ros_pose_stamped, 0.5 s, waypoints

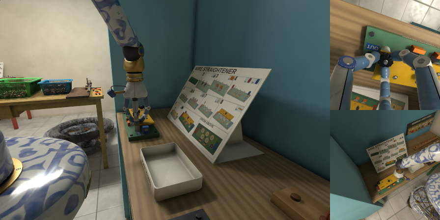R 373 316 65, 0 0 -100, 22 98 1, 22, tips 0 -18 146, 18 10 146, -16 9 145. Base. Camera 289 -264 280, 31 90 -29, 95 -32 1
pose: {position: {x: 0.3734, y: 0.3164, z: 0.0651}, orientation: {x: 0.112, y: 0.994, z: 0.003, w: 0.002}}
gripper: {position: 0.0218}
thumb: {thumb_x: 0.0000, thumb_y: -0.0183, thumb_z: 0.1458}
index: {index_x: 0.0177, index_y: 0.0099, index_z: 0.1459}
middle: {middle_x: -0.0158, middle_y: 0.0089, middle_z: 0.1454}
base: {forward: 0.0000, left: 0.0000, turn_left: 0.000}

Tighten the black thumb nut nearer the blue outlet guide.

pose: {position: {x: 0.3731, y: 0.3192, z: 0.0656}, orientation: {x: 0.569, y: 0.822, z: 0.004, w: 0.003}}
gripper: {position: 0.0252}
thumb: {thumb_x: 0.0000, thumb_y: 0.0137, thumb_z: 0.1248}
index: {index_x: -0.0220, index_y: -0.0108, index_z: 0.1121}
middle: {middle_x: 0.0201, middle_y: -0.0130, middle_z: 0.1144}
base: {forward: 0.0000, left: -0.0001, turn_left: 0.000}
